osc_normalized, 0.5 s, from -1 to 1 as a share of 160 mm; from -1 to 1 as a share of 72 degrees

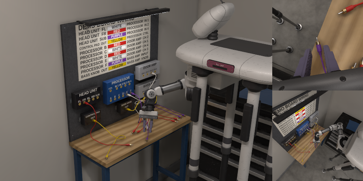R 543 53 64, -24 35 -90, 83 56 0, 26. Camera -781 1483 1117, 65 -66 -38, -71 -71 0

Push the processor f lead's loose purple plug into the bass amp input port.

[-0.017, 0.027, -0.171, 0.000, 0.000, 0.010, 0.52]
